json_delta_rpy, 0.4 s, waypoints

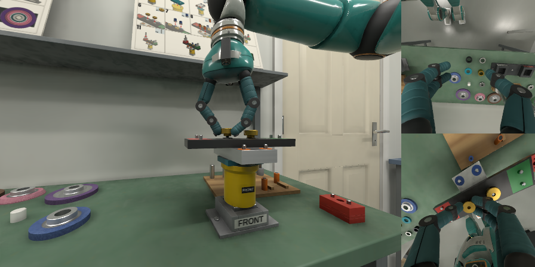R 403 -149 170, 0 0 -100, -52 -85 -1, 14, tips 0 -16 145, 12 15 146, -12 15 146. L 320 210 233, 0 -1 -100, 4 100 -1, 64, tips 0 41 145, 12 -40 147, -12 -40 147. Base. Head -18 0. Camera 185 -28 160, 95 -31 0, -31 -95 0

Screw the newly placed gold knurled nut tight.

{"right": {"position": {"x": 0.8, "y": -1.3, "z": -0.1}, "rotation": {"roll": 0.2, "pitch": 0.0, "yaw": -32.1}, "grip": 0.00, "thumb": {"thumb_x": 0.0, "thumb_y": 21.0, "thumb_z": -10.0}, "index": {"index_x": 0.0, "index_y": -17.0, "index_z": -7.0}, "middle": {"middle_x": 0.0, "middle_y": -16.5, "middle_z": -7.0}}, "left": {"position": {"x": -0.1, "y": 0.0, "z": 0.0}, "thumb": {"thumb_x": 0.0, "thumb_y": -0.3, "thumb_z": 0.1}, "index": {"index_x": 0.0, "index_y": 0.5, "index_z": 0.0}, "middle": {"middle_x": 0.0, "middle_y": 0.5, "middle_z": 0.0}}, "base": {"forward": -0.2, "left": 0.1, "turn_left": 0.0}, "head": {"pan": 0.1, "tilt": 0.0}}
